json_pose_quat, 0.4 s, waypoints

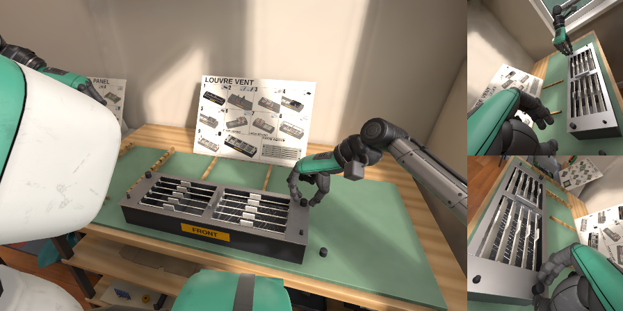R 485 -317 106, 2 4 -100, 48 88 4, 20, tips 15 29 124, 23 64 126, 7 64 125, -10 40 66, -21 39 60. L 515 201 266, 5 -20 -98, -26 94 -21, 20, tips 15 -29 125, 24 -64 126, 7 -65 126, -10 -40 66, -21 -39 59. Base. Camera 24 -216 499, 84 12 -52, 14 -99 -1
{"right": {"position": [0.485, -0.317, 0.106], "rotation": [0.004, 0.245, 0.969, 0.021], "gripper": 0.020, "thumb": [0.015, 0.029, 0.124], "index": [0.023, 0.064, 0.126], "middle": [0.007, 0.064, 0.125], "ring": [-0.010, 0.040, 0.066], "little": [-0.021, 0.039, 0.060]}, "left": {"position": [0.515, 0.201, 0.266], "rotation": [0.011, -0.133, 0.986, -0.104], "gripper": 0.020, "thumb": [0.015, -0.029, 0.125], "index": [0.024, -0.064, 0.126], "middle": [0.007, -0.065, 0.126], "ring": [-0.010, -0.040, 0.066], "little": [-0.021, -0.039, 0.059]}, "base": [0.000, 0.000, 0.000]}

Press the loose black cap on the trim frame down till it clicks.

{"right": {"position": [0.485, -0.317, 0.102], "rotation": [0.005, 0.245, 0.969, 0.021], "gripper": 0.017, "thumb": [0.015, 0.032, 0.124], "index": [0.023, 0.061, 0.126], "middle": [0.007, 0.062, 0.125]}, "left": {"position": [0.515, 0.202, 0.266], "gripper": 0.021, "index": [0.024, -0.065, 0.126], "ring": [-0.010, -0.040, 0.065]}}
